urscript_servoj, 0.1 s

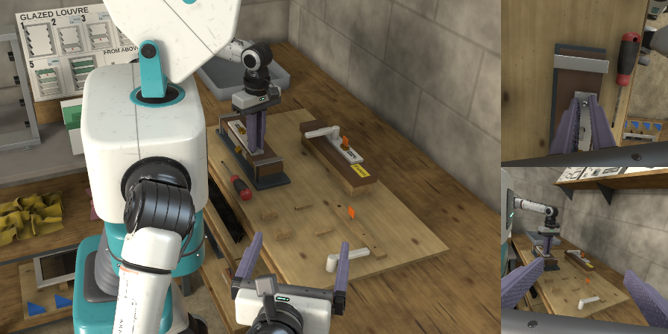R joints -23 33 66 125 -42 93 -49, 266 -304 311, 42 90 -7, 91 -42 5, 128. L joints 95 83 -96 129 90 -89 161, 330 349 100, 0 1 -100, -90 -44 0, 15. Torso joints 359. Base. Camera 48 -974 933, 16 81 -56, 98 -20 0
servoj([-0.3971, 0.5837, 1.1551, 2.1814, -0.7251, 1.6266, -0.8551]) # right
rq_move(0) # right
servoj([1.6593, 1.4542, -1.6803, 2.2465, 1.5629, -1.5529, 2.8135]) # left
rq_move(225) # left
set_torso([0.359])
set_base([0.000, 0.000, 0.0000])

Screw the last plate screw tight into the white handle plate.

servoj([1.6539, 1.4529, -1.6745, 2.2424, 1.5632, -1.5535, 2.8980]) # left
